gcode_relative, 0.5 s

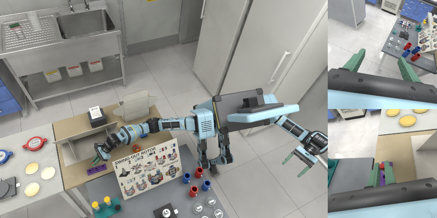R 117 -982 99, 31 -74 -59, -93 -38 0, 12. L 532 90 374, 37 -79 -49, -91 -42 0, 81. Base. Camera 832 -751 1483, -60 19 -78, 25 97 5

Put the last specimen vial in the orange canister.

T1 G91 G1 X-31.6 Y104.7 Z14.4 A-0.9 B0.4 C4.1 S7.8
